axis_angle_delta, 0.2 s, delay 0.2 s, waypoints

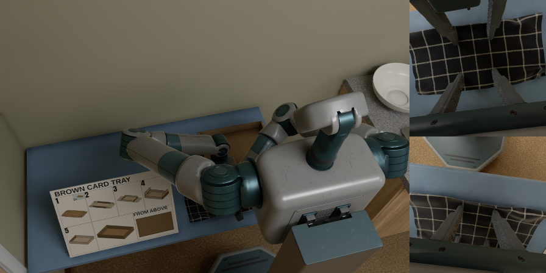R 274 134 15, 19 0 -98, 1 100 0, 64. L 364 132 16, -23 0 -97, 1 100 0, 64. Base. Camera -386 438 1550, 55 -17 -82, -24 -97 4

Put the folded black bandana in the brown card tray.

right position: 0.1 0.0 -0.1; rotation: 0.72 -0.68 -0.16 0.3; gripper: 5.8
left position: 0.0 0.0 -0.2; rotation: -0.48 0.87 0.08 0.2; gripper: 5.8
base: 0.0 0.0 0.0
